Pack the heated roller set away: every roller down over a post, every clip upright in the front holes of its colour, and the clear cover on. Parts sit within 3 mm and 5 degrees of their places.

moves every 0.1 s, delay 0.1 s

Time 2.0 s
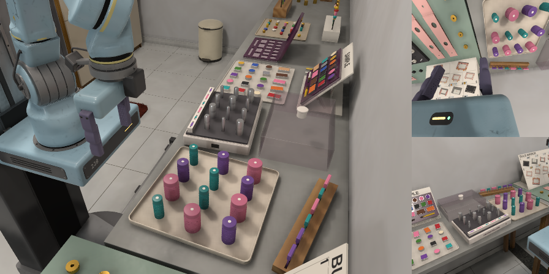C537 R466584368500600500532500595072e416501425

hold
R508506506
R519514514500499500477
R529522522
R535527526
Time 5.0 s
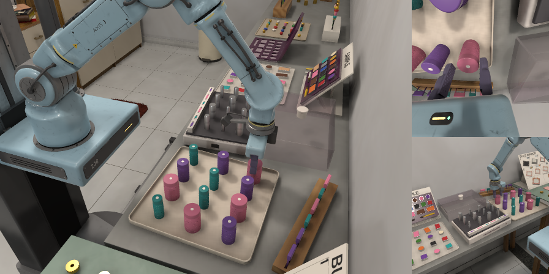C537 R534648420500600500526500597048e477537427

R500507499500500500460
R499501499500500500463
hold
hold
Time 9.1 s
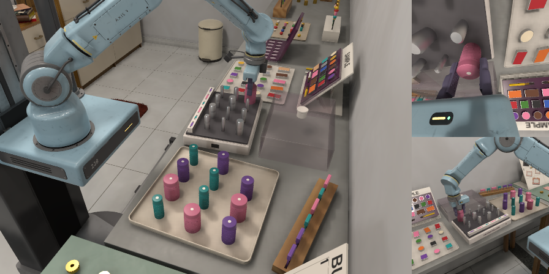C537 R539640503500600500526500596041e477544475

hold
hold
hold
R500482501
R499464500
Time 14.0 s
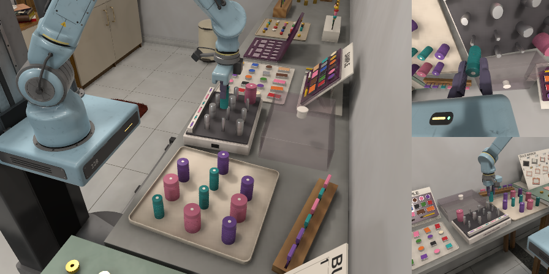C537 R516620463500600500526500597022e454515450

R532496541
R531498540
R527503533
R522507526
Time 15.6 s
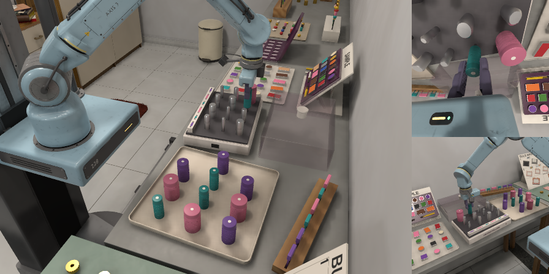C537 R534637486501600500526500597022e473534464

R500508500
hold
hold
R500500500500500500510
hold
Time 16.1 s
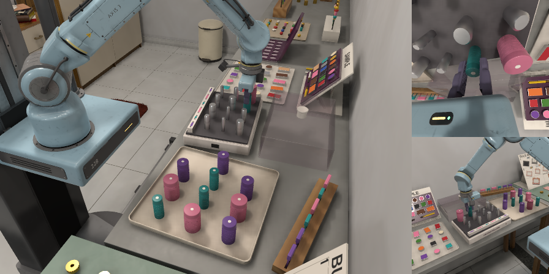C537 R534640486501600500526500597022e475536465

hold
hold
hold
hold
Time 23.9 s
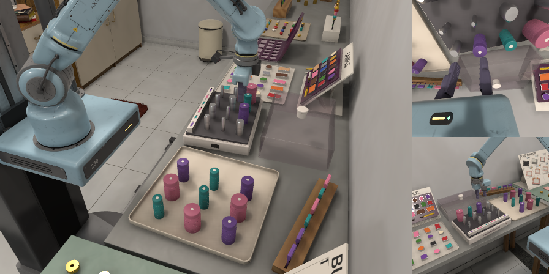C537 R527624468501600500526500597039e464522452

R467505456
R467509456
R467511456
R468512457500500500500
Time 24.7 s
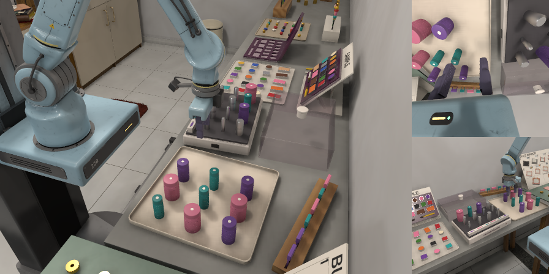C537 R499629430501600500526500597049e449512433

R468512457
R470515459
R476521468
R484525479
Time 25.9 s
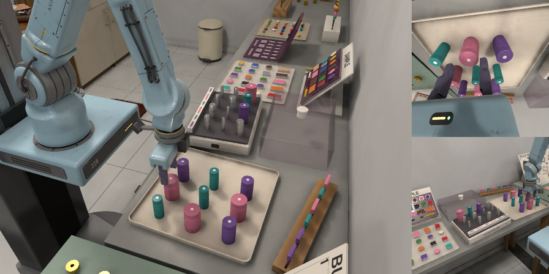C537 R480643405501600500526500597049e450516416

R500521499500500500460
R500515499500500500460
R500507499500500500460
R500501499
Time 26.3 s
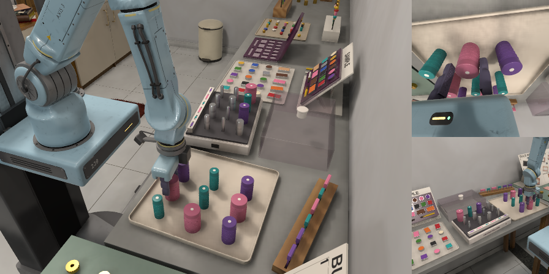C537 R480651404501600500526499597049e457522413

hold
hold
R500500500500500500460
hold
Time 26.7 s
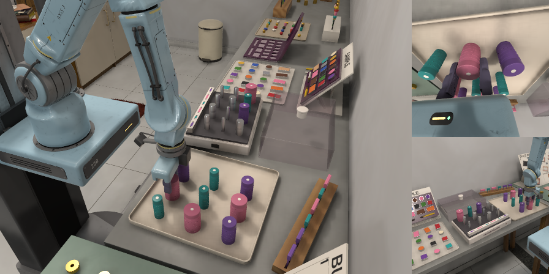C537 R480651404501600500526500597037e457522412

hold
R500482500
R501463502
R506453508
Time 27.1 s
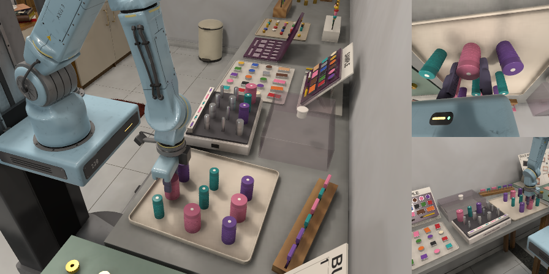C537 R481649404501600500526499597036e455520413

R514455516
R523462526
R529471534500500500500
R534482539
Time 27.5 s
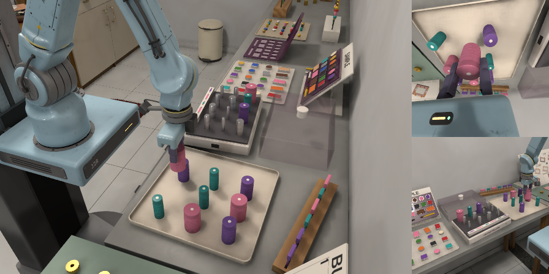C537 R486629411501600500526500597036e443510424

R535487540
R536489541
R536490541
R536490541
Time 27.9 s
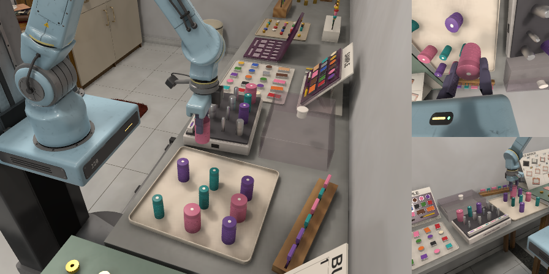C537 R501622428501600500526500597036e446510433

R536489541
R536490542500500499500
R535493541
R527504532
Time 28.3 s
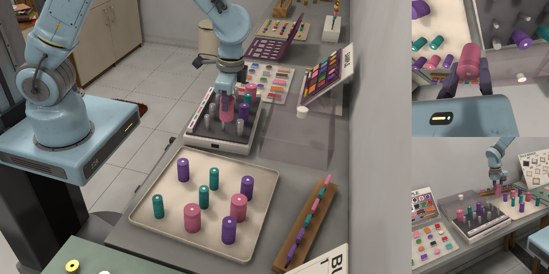C537 R517617447501600500526500597036e454514441

R519515521
R510513510
R503504503
hold
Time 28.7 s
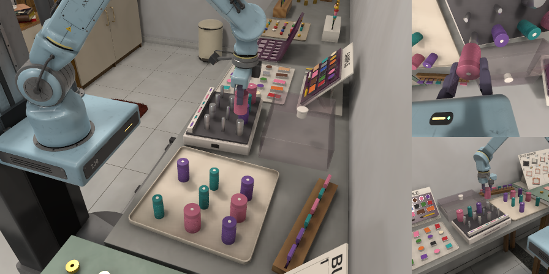C537 R526621457501600500526500597036e462520446

R500500500
hold
hold
R500510500
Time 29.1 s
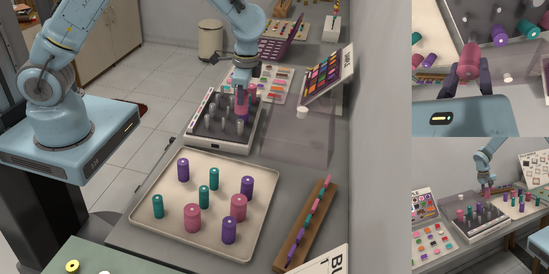C537 R526621457501600500526500597036e462520446

R500520500
R500522500
R500520500
R500524499
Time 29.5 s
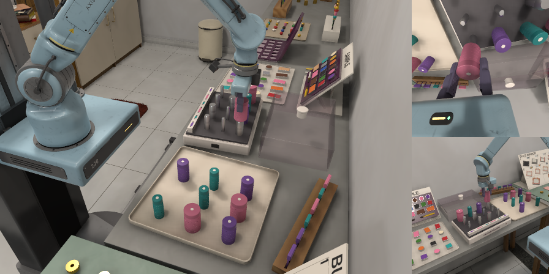C537 R526628457501600500526500597036e465523446

R500528499
R500524500
R500516500
R500508500
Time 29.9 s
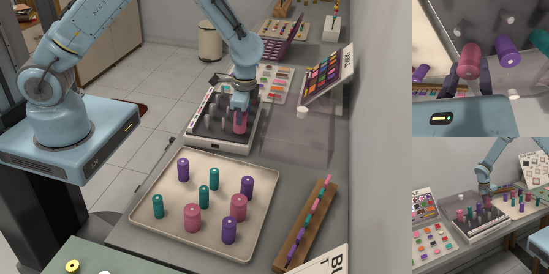C537 R526639457501600500526500597036e471528447

hold
hold
R500500500500500500510
hold
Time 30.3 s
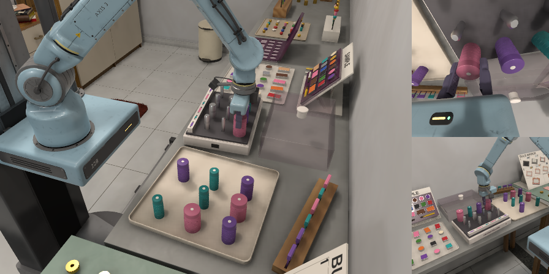C537 R526641457501600500526500597036e472529447

hold
hold
hold
hold
R500483501
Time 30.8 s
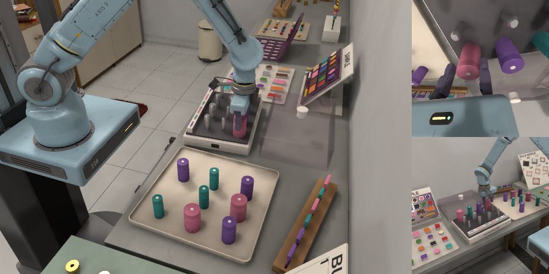C537 R526641457501600500526500597047e472529447

R499465501
R494454497
R488456489500500500495
R476473477
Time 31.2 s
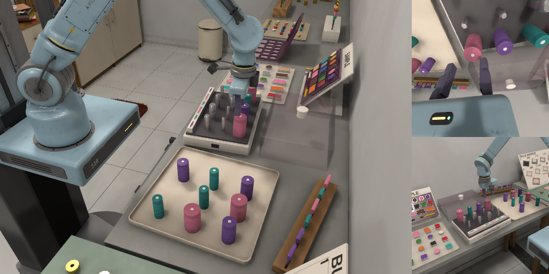C537 R525626456502600500526500597047e464522446

R466492468
R462508463
R463517464
R463522464500500501500
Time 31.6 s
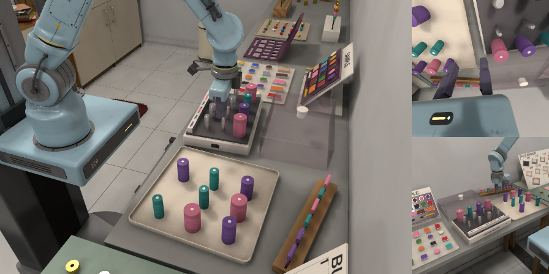C537 R510624442502600500526499597042e453514440

R464522465
R464523465
R465524466
R471524472
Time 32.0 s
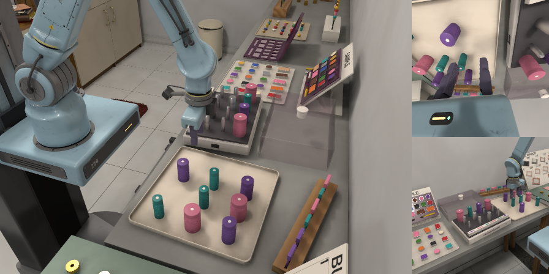C537 R494634427501600500526499597042e451513432

R479523479
R488515489
hold
hold
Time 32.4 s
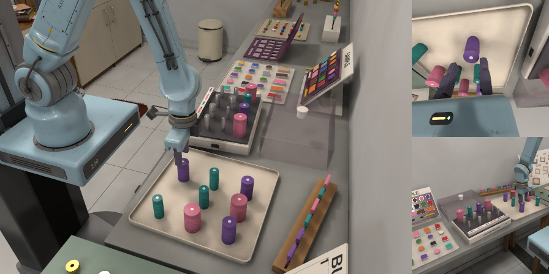C537 R486642419501600500526499597042e453516425

hold
hold
hold
R500507500
R500515500
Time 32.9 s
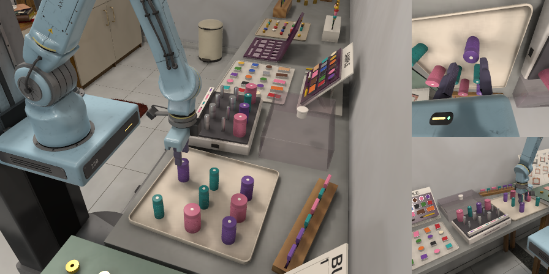C537 R487642419501600500526500597042e453516425

R501521500500500501500
R500521500500500501460
R500515499500500500460
R499506499500500499460
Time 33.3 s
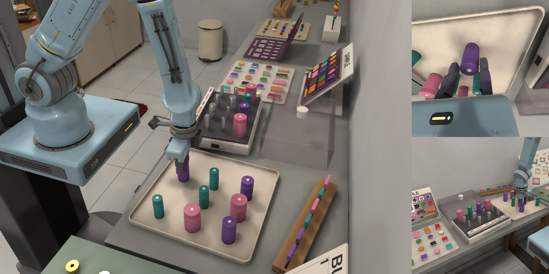C537 R487650419500600500526500597035e460521424

R499502499
hold
hold
hold
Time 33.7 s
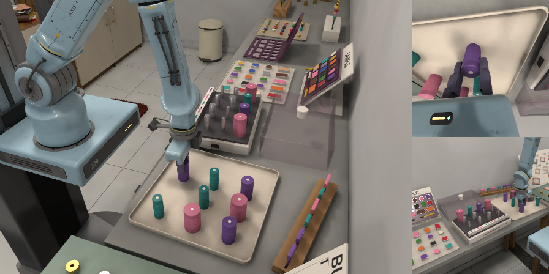C537 R486651419501600500526500597029e461522423

hold
R500483500
R501465502
R504454510
R510454520
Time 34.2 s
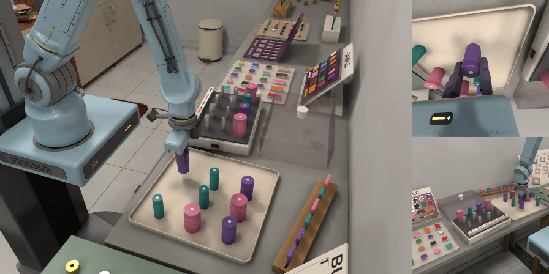C537 R487641420501600500526500597029e455517425

R515464533e478485520
R519475542
R522484547
R523489550
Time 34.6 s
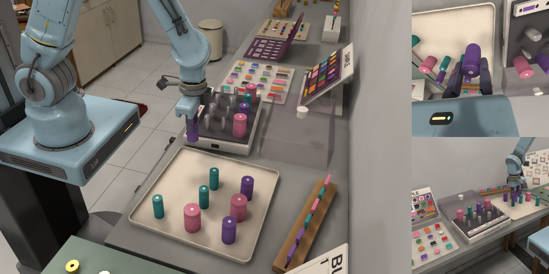C537 R494626435501600500526500597029e445510434

R523492550
R524492551
R524492551
R523492549500500500500
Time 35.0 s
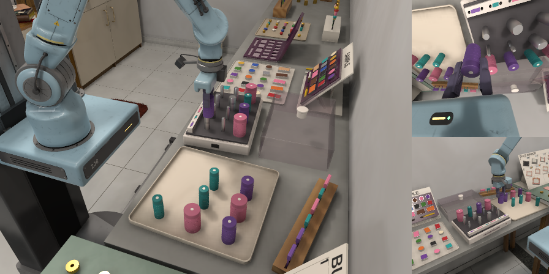C537 R504622457501600500526500597029e448511444

R523492550
R523492551
R524492551
R523492549
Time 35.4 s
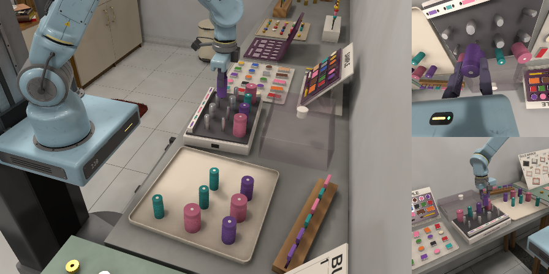C537 R514619480500600500526500597029e454515454

R523493549
R522495549
R518506540
R513516527
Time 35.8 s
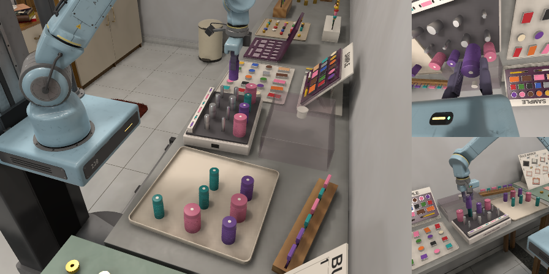C537 R524616501500600500526500597029e461523465

R507513512
R502505503
hold
hold
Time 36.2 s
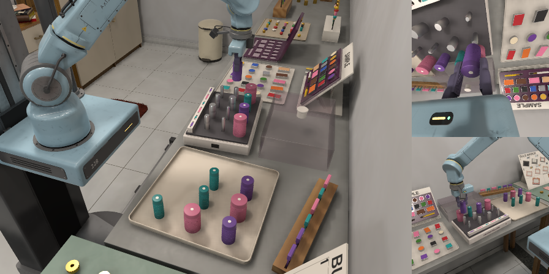C537 R526621506501600500526500597029e465528470

R500510500
R500519500
R500522500
R500520499
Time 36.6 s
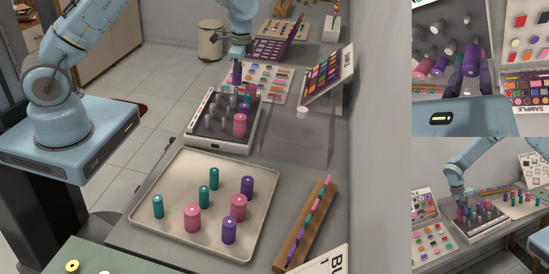C537 R527626506501600500526500597029e467530471

R500524499
R500528500
R500525500
R499517500
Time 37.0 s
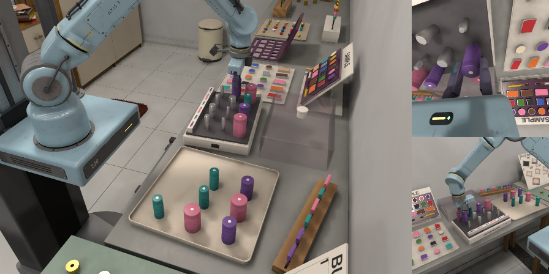C537 R527637506500600500526500597029e471535472

R499508500
R500503500
hold
hold
R500500500500500499510
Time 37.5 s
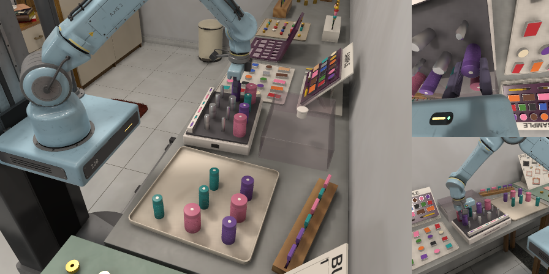C537 R526640506500600500526500597029e472537473

hold
hold
hold
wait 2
R500482501
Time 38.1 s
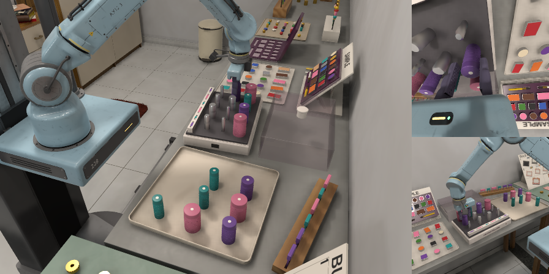C537 R527640506501600500526499597040e472537474

R500464500
R499455489
R499460476500500501509
R498473461
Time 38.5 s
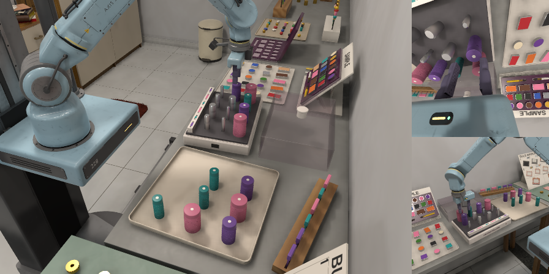C537 R526628504502600500526499597040e467530471

R497489451
R498501446
R498506446
R497507446
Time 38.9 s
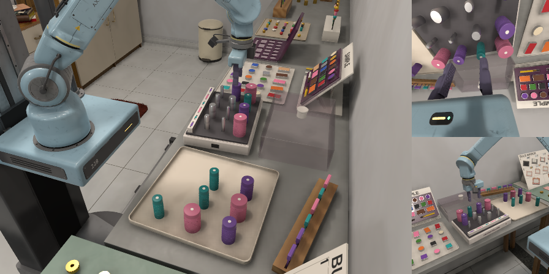C537 R525621484501600500526500597049e463523459

R497508446
R498508445
R498508446
R497508447
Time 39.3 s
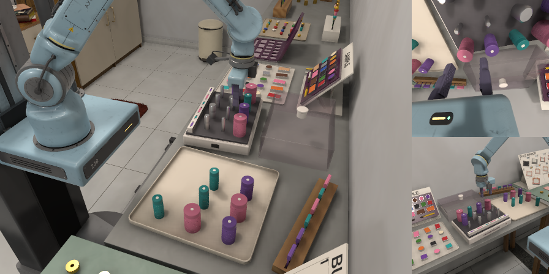C537 R524624460501600500526500597049e463521447

R498508447
R497508447
R498508447
R498508446e501505468
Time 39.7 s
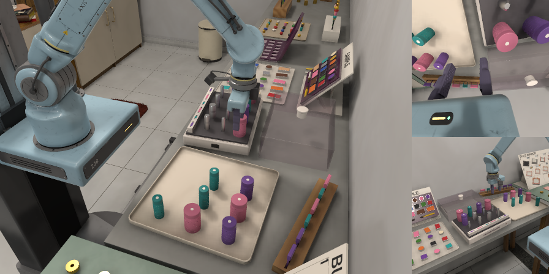C537 R523628437501600500526500597049e463521435

R498508446
R497508445
R497508447
R498509447
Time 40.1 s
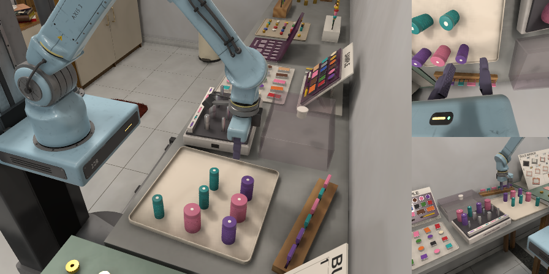C537 R522632413501600500526500597049e463524421

R498511448
R498518461
R498523474500500500500
R500517487
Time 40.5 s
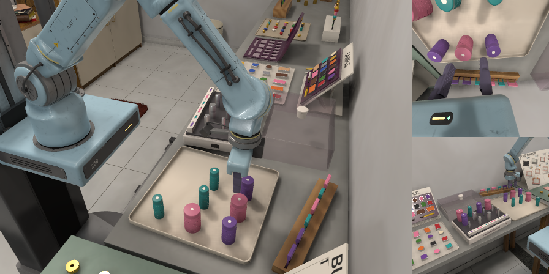C537 R521637392501600500526500597049e464530409

R500506496
hold
hold
R500507500
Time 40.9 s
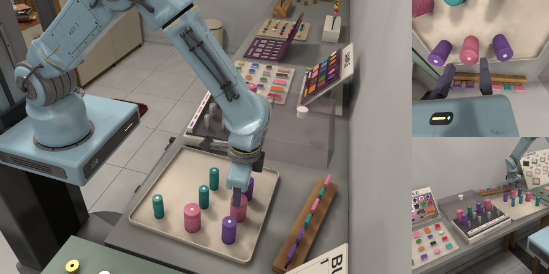C537 R521641388501600500526500597049e466532406

R500514500
R501521500
R500522500500500500460
R500515499500500500460
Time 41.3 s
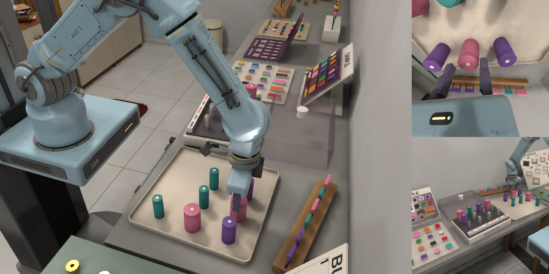C537 R521647388501600500526500597049e468536405

R499506498500500500460
R500502499499500500463
hold
R500502500500500500500
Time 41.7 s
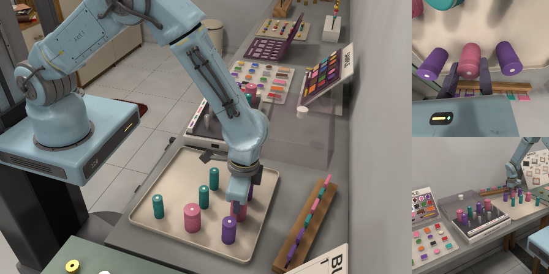C537 R521651388501600500526500597037e470538405

hold
R500499500
R500484501
R500467503
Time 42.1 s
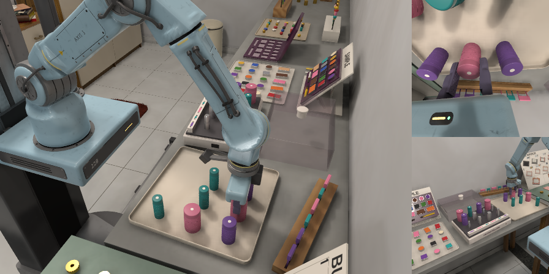C537 R521651388501600500526500597036e470538404

R500455510
R501453519
R501457529
R500463538
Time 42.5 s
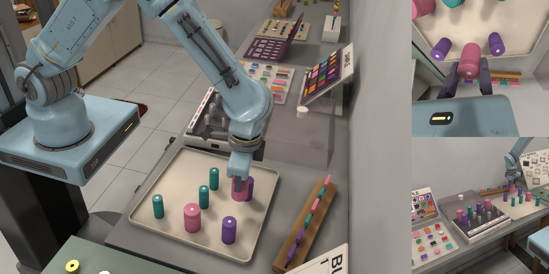C537 R521633392501600500526500597036e463528410

R501471545
R501480548
R501487551
R501491553
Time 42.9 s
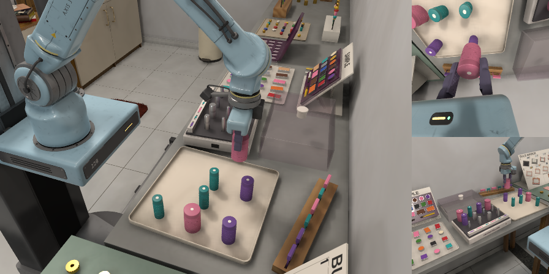C537 R521620411501600499526500597036e457519422

R501494554
R501497553
R500499553
R500500554
